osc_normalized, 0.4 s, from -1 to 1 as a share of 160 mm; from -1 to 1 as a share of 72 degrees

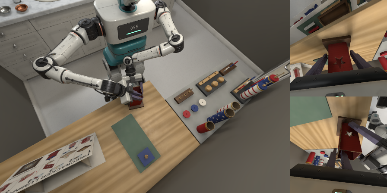R 478 -128 1007, 16 62 -77, -97 25 0, 18. L 436 -136 916, 68 -16 -72, 24 97 0, 96. Base. Camera 750 -334 1762, -31 29 -91, 49 86 10

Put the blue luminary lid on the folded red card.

[-0.004, -0.033, 0.034, -0.001, 0.002, 0.001, 0.72, -0.037, 0.011, 0.038, 0.000, 0.000, 0.000, -0.50, 0.000, 0.000, 0.000]
